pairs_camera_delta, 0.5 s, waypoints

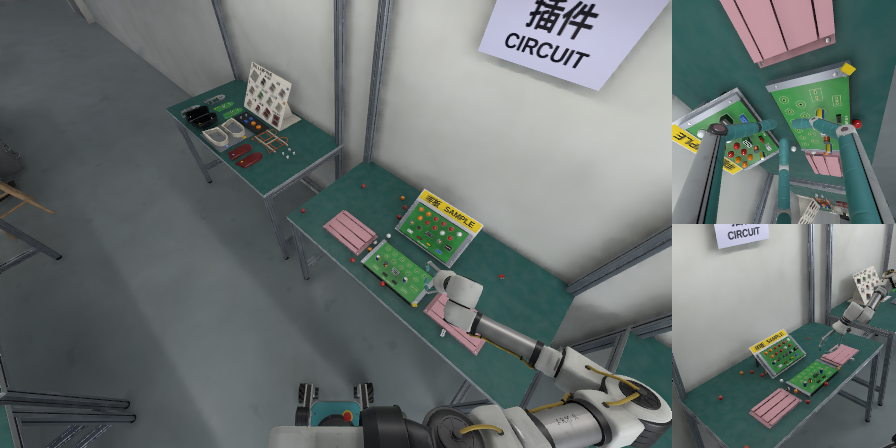R 371 199 1077, 0 3 100, -100 -6 0, 27, tips 0 -20 199, 17 10 199, -17 10 200. Base. Camera 1881, -1 -58 -81

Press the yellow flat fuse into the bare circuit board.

position x=+23 y=+13 z=+22 rotation rx=+12.1 ry=+2.6 rz=-29.3 grip=+1 index index_x=+0 index_y=+0 index_z=+0 middle middle_x=+0 middle_y=+0 middle_z=+0 | base forward=+0 left=+0 turn_left=+0.0
